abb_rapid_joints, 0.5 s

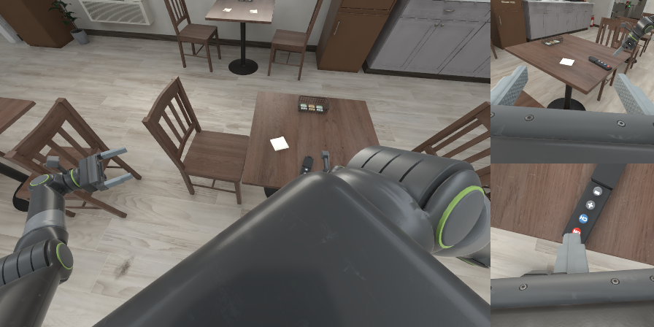R joints -39 43 109 19 -42 -137, 249 -498 114, 44 -20 -87, -46 -89 -3, 0. L joints 48 13 30 97 -99 77, 617 86 314, -14 -99 -7, -99 14 1, 110. Torso joints 865. Camera 110 -43 823, 44 -32 -84, -59 -81 0
T_ROB_R: MoveAbsJ [-38.5,43.0,108.9,19.3,-42.4,-136.7], vmax, fine, tool0;
T_ROB_R: g_MoveTo 0.0;
T_ROB_L: MoveAbsJ [47.5,12.7,29.6,97.4,-98.6,77.0], vmax, fine, tool0;
T_ROB_L: g_MoveTo 110.0;
Set_torso [865.1];

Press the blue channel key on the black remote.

T_ROB_R: MoveAbsJ [-33.1,39.2,100.3,18.6,-43.7,-137.5], vmax, fine, tool0;
T_ROB_L: MoveAbsJ [47.4,12.7,29.8,97.4,-98.6,77.0], vmax, fine, tool0;
